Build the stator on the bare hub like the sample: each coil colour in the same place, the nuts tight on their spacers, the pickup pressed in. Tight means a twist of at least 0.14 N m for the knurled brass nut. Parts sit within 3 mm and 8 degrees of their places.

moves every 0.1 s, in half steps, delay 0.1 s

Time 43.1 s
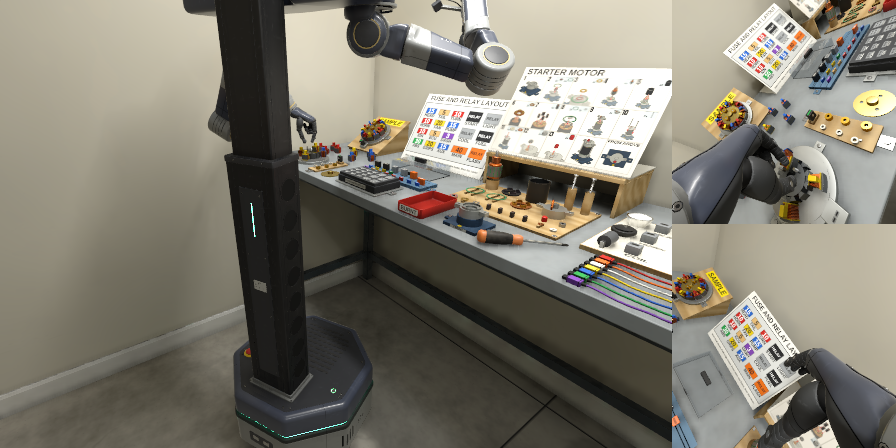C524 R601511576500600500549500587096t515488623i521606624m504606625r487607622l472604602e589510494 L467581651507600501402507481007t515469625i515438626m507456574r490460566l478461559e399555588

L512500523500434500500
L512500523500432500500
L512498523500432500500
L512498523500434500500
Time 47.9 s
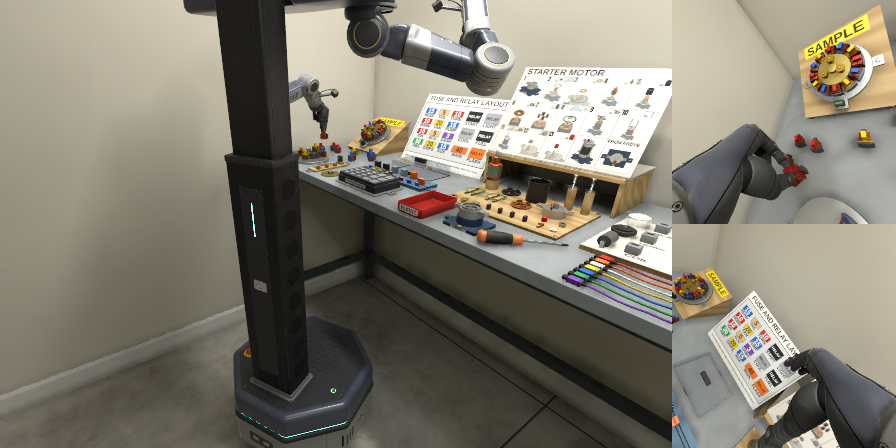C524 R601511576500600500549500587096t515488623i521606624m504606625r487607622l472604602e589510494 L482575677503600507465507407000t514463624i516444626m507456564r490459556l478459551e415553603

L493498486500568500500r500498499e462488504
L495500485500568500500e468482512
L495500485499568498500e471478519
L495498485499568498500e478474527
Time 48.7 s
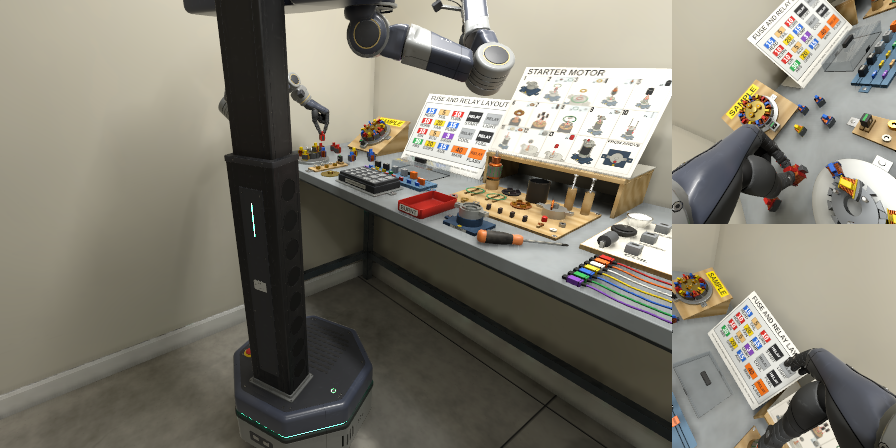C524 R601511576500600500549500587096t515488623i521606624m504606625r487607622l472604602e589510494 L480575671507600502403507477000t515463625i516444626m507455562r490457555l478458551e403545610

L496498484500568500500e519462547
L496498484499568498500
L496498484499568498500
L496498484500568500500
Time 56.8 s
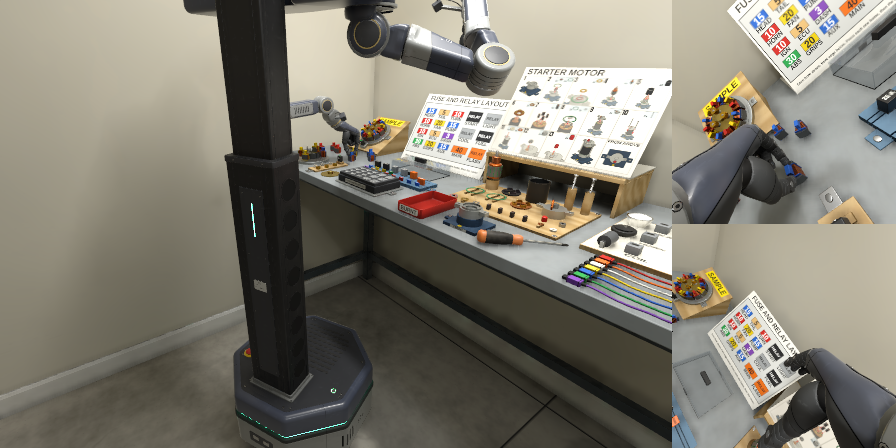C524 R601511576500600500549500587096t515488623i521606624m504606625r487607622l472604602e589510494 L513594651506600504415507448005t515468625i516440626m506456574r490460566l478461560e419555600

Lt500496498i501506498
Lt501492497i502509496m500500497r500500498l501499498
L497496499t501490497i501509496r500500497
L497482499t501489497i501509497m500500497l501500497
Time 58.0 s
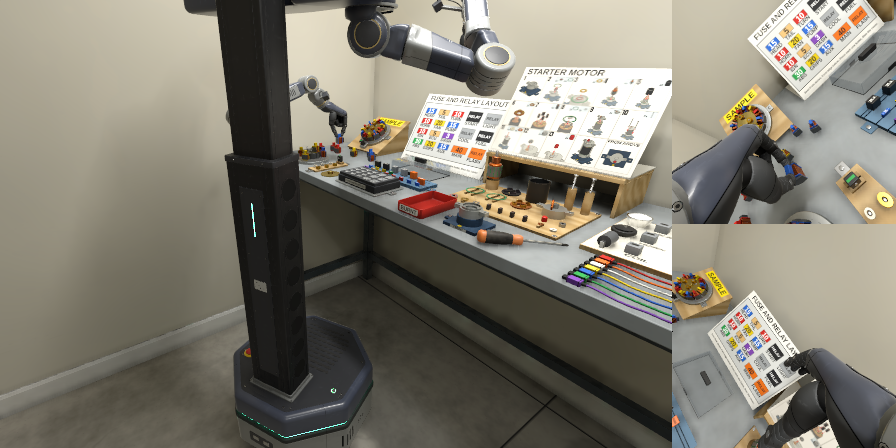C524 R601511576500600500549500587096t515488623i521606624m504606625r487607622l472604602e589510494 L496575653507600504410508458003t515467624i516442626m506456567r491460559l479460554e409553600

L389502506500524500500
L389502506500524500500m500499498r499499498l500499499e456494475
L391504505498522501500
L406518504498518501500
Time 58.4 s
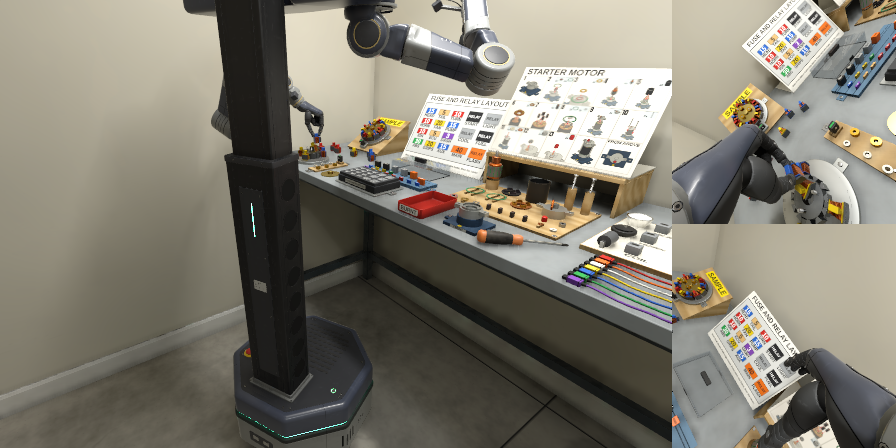C524 R601511576500600500549500587096t515488623i521606624m504606625r487607622l472604602e589510494 L472575654508600503404508475003t515466624i516442626m506455564r490459557l479459552e399554592

L430532504498514501500t502491498r500498499l500499499
L463538503
L489536501501502502500
L501522497
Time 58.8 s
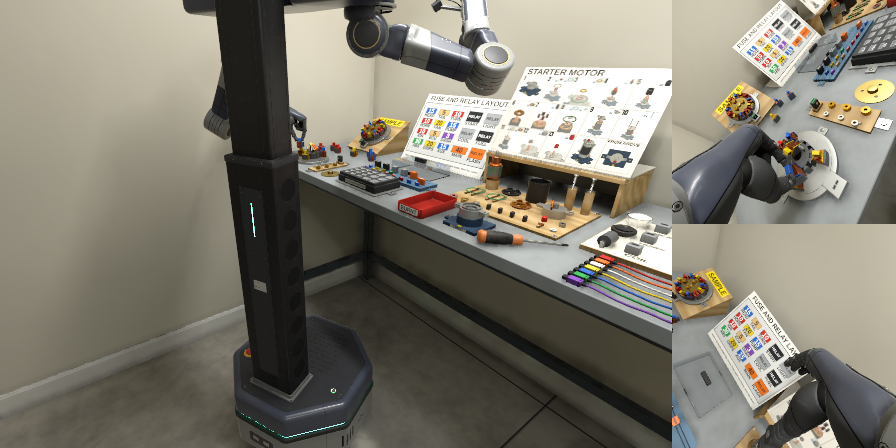C524 R601510576500600500549500587096t515488623i521606624m504606625r487607622l472604602e589510494 L457580655507600501402508484003t515467624i516442626m506455563r490457556l478458551e396554588

L501506497500500500500
hold
hold
hold
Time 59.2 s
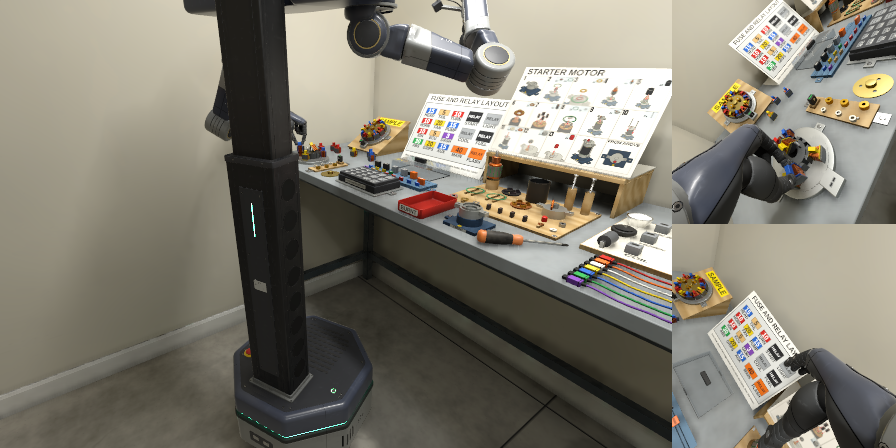C524 R601511576500600500549500587096t515488623i521606624m504606625r487607622l472604602e589510494 L457584655507600501401507485003t515467625i516442626m506455563r490457555l478458551e397555586

L499500498
L497504499501502502500
L497504499
L499504498
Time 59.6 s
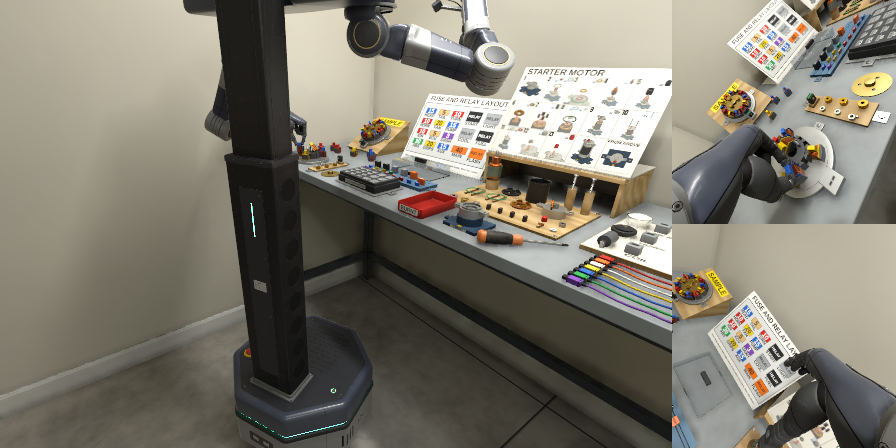C524 R601511576500600500549500587096t515488623i521606624m504606625r487607622l472604602e589510494 L457585655506600501401506486003t515467625i516442626m506455563r490457555l478458551e397555587

L499504498
L499504498
L497506499
L497510499
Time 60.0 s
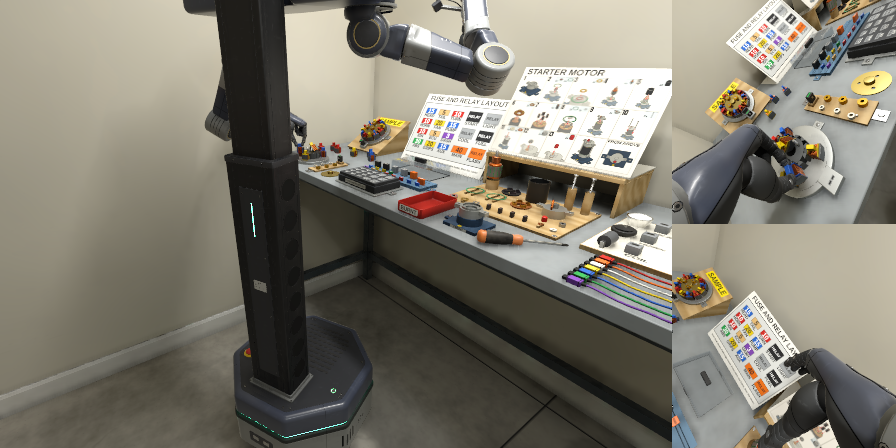C524 R601511576500600500549500587096t515488623i521606624m504606625r487607622l472604602e589510494 L457586655506600501401506486003t515467625i516442626m506455563r490457555l478458551e397555586

L499510498
L499510498
L499510498
L499510498
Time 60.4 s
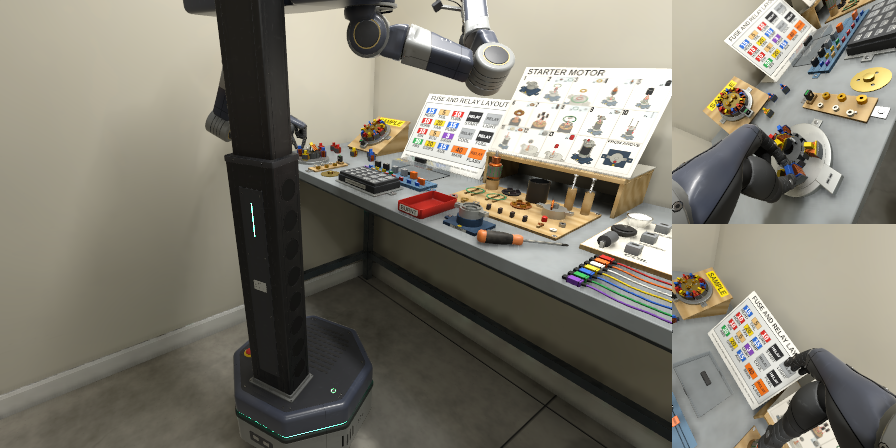C524 R601511576500600500549500587096t515488623i521606624m504606625r487607622l472604602e589510494 L457588655506600501401506486003t515467625i516442626m506455563r490457555l478458551e397555586

L499510498
L497508499
hold
hold
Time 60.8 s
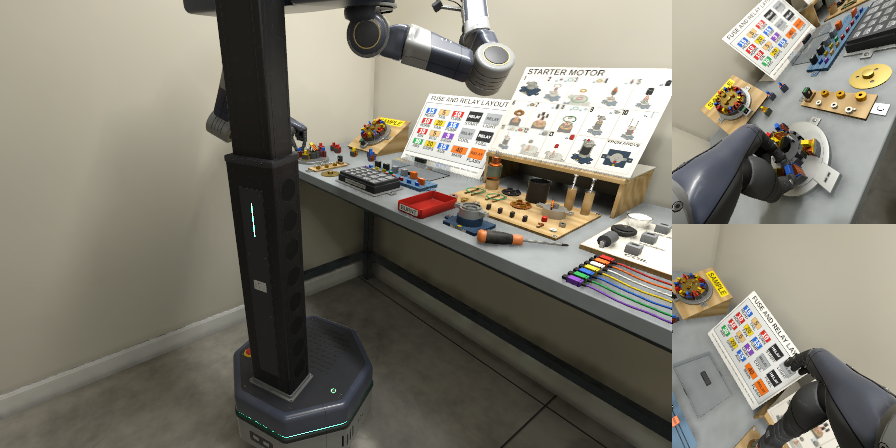C524 R601511576500600500549500587096t515488623i521606624m504606625r487607622l472604602e589510494 L457591655506600501401506486003t515467625i516442626m506455563r490457555l478458551e398556585

Lt501492498i501508498
Lt500497499i500503499
Lt500501500i500499500
Lt500502500i500498500
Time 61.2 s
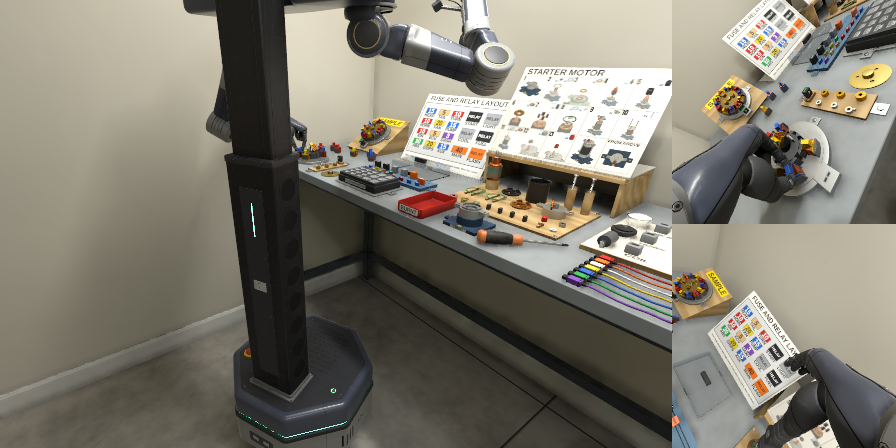C524 R601511576500600500549500587096t515488623i521606624m504606625r487607622l472604602e589510494 L457591655506600501401506486004t515467625i516442626m506455563r490457555l478458551e398556585

Lt500503500i499497500
Lt500504500i499496500
Lt500502500m500500501
Lt500500499m500499503r500501502l500501501
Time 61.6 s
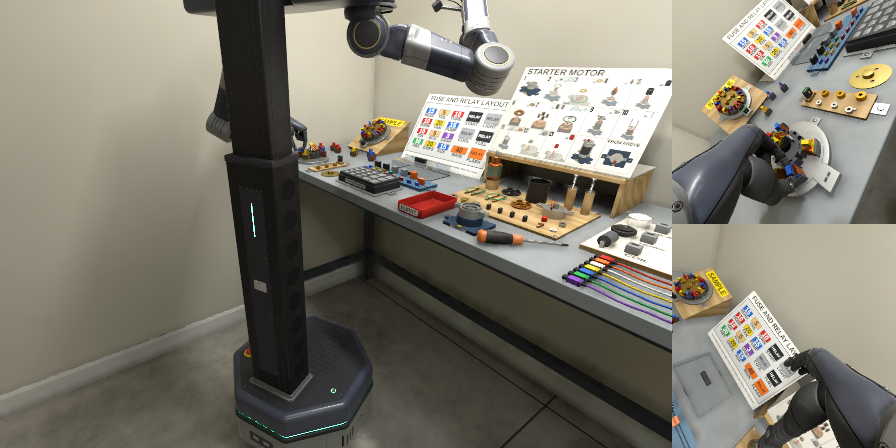C524 R601511576500600500549500587096t515488623i521606624m504606625r487607622l472604602e589510494 L457590655506600501401506486010t515471625i515438626m506455563r490457555l478458551e398556585

Lt500499500m500501506r500502506l501502505
L496500497t500499500i500500499m500504506r500502504l501502507
Lm500502506r500502507l501502505
Lm500499504l500500503
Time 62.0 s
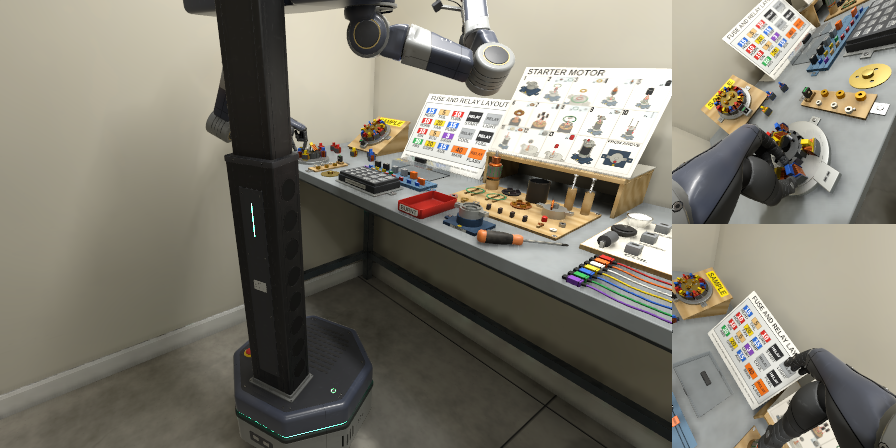C524 R601511576500600500549500587096t515488623i521606624m504606625r487607622l472604602e589510494 L456591655506600501401506486008t515470624i515437626m507457569r490459560l479460556e398556585

Lt500501500i500498500m500499504r500501505l500500502
L497486499i500498500r500500502l500500502
L498468501e487488513
L514458520500488500500t500501500
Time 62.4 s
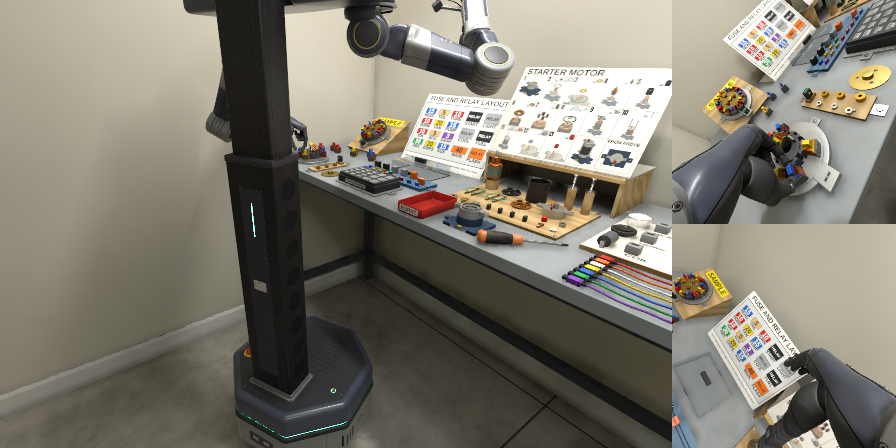C524 R601511576500600500549500587096t515488623i521606624m504606625r487607622l472604602e589510494 L456589655506600501401506486010t515471625i515436625m507456574r490460566l479460559e398556585

L535456543500472500500
L553470565500460500500
L562488579500452500500
L566500583502448499500
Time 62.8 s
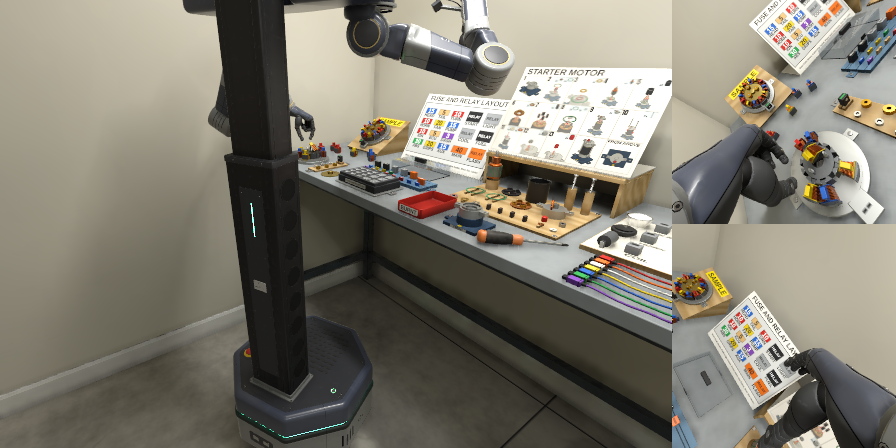C524 R601511576500600500549500587096t515488623i521606624m504606625r487607622l472604602e589510494 L465581667505600502407506463011t515472624i515435625m507457574r490460566l479461559e398552594

L567502585502446499500e537480560
L566502583502450499500
L563506581502456499500
L558514576502464499500
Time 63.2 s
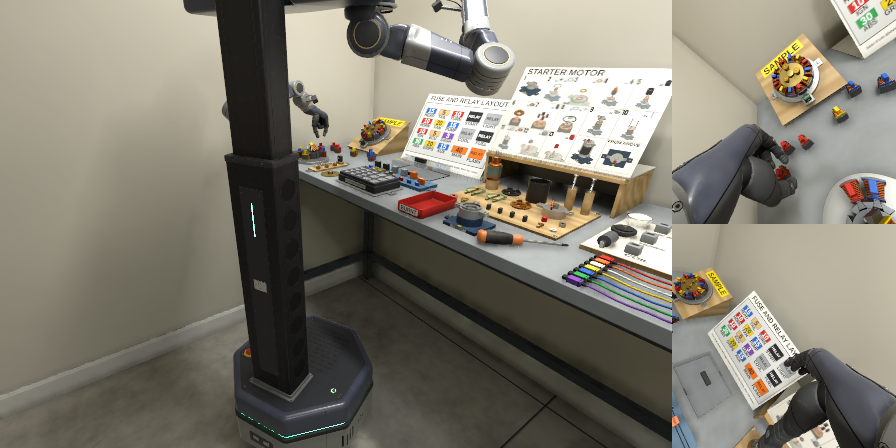C524 R601511576500600500549500587096t515488623i521606624m504606625r487607622l472604602e589510494 L478581683504600504425506434011t515472625i515435625m507457574r490460566l479461559e407548607

L553522570502474499500
L543522555502484499500
L528516538503490501500
L512508519
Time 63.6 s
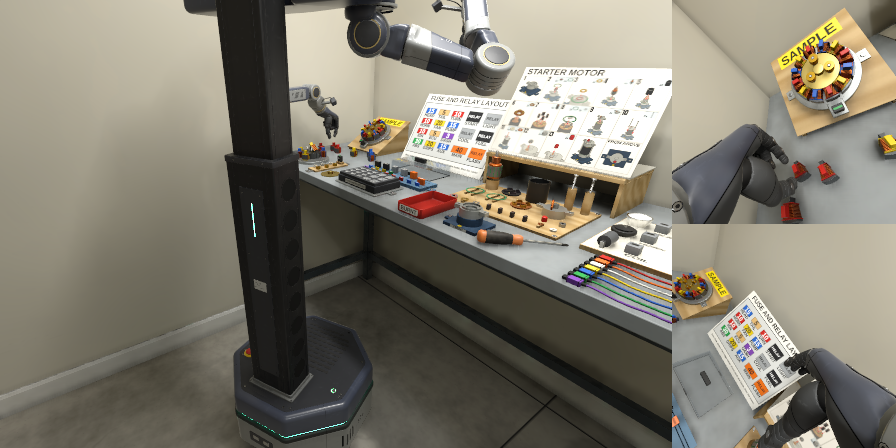C524 R601511576500600500549500587096t515488623i521606624m504606625r487607622l472604602e589510494 L492586699504600504441506420011t515472625i515435625m507457574r490460566l479461559e419541618

L500502504
L497502499502500499500
hold
hold
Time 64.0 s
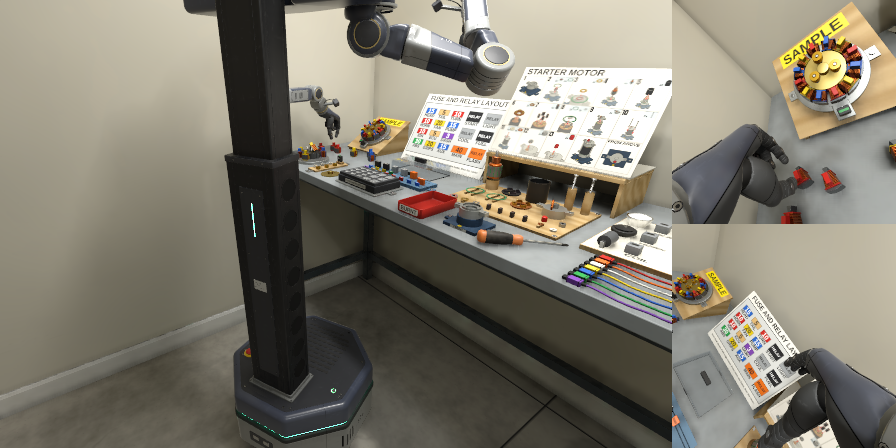C524 R601511576500600500549500587096t515488623i521606624m504606625r487607622l472604602e589510494 L493587701504600505442507419011t515472625i515435625m507457574r490460566l479461559e422540620

L496512500
L496526500500498500500
L497532499
L497532499t500497500i500502500
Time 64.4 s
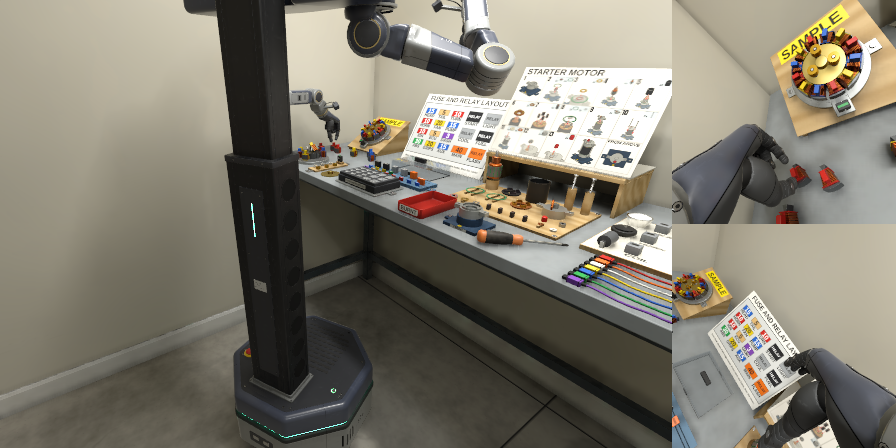C524 R601511576500600500549500587096t515488623i521606624m504606625r487607622l472604602e589510494 L493591701504600505442507419011t515472625i515435625m507457574r490460566l479461559e423541619

L497520499t500494500i500504500
L497506499
Lt500495500i500504500
Lt500495500i501504500
